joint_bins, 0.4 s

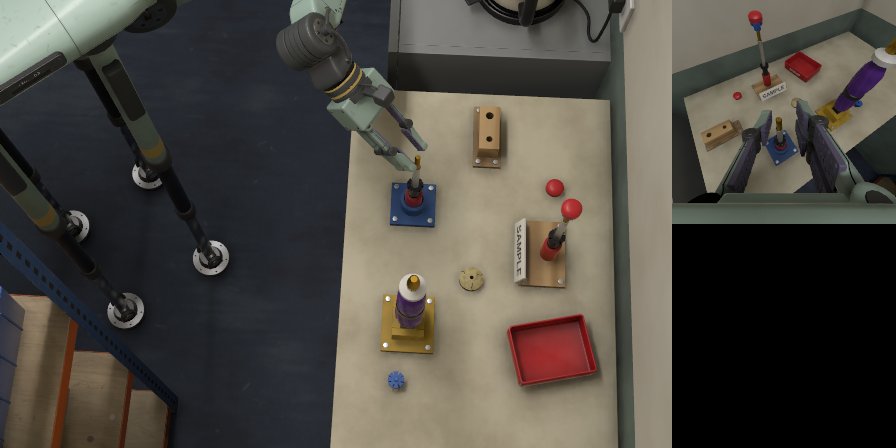R joints 14 99 61 116 112 86 -58, 406 -544 245, 25 -73 -64, -95 -33 0, 31. Torso joints 567. Base. Camera -29 -1035 1753, 17 29 -94, 81 -58 -3

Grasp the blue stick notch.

166 144 140 118 133 140 98 72 128 128 128 128
